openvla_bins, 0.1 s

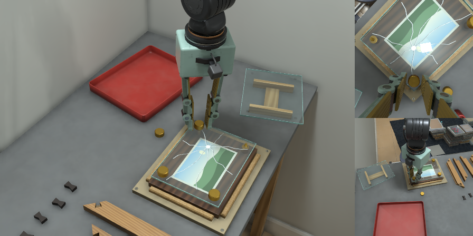R 56 3 1083, -2 74 68, -99 8 -11, 34. Camera 808, 2 -74 -68

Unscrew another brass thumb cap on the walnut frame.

128 128 128 127 151 149 50
